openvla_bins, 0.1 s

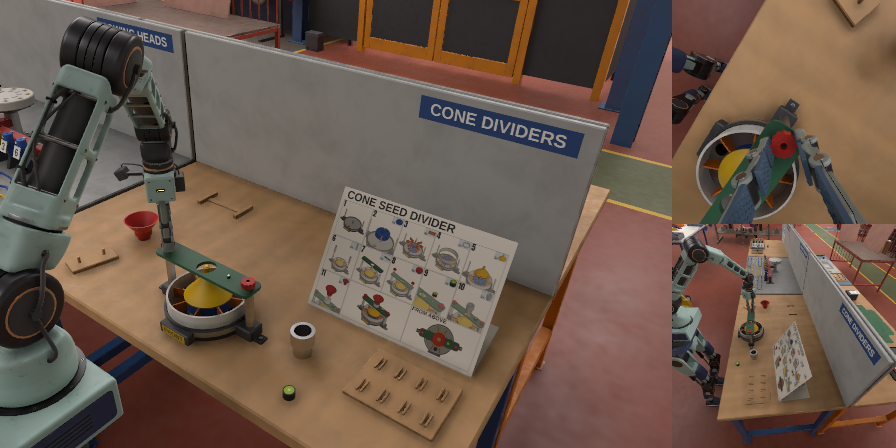R -392 35 1274, -5 86 51, -27 -51 82, 30. Base. Camera 1714, 5 -86 -52

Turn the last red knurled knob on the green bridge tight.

128 128 128 126 163 149 37 128 128 128
